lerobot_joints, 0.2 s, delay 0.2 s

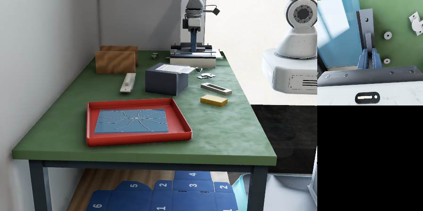R joints 8 19 128 0 33 -11, 452 -53 83, -1 0 -100, -6 100 0, 10. Torso joints 484. Base. Camera 435 1506 402, 9 -93 -34, -99 -10 0
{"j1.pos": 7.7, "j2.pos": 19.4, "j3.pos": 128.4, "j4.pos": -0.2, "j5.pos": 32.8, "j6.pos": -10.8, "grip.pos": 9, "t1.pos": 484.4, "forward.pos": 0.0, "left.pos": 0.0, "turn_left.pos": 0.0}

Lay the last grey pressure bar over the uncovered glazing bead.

{"j1.pos": 7.7, "j2.pos": 20.6, "j3.pos": 128.8, "j4.pos": -0.2, "j5.pos": 31.2, "j6.pos": -10.8, "grip.pos": 7, "t1.pos": 484.5, "forward.pos": 0.1, "left.pos": 0.0, "turn_left.pos": 0.0}
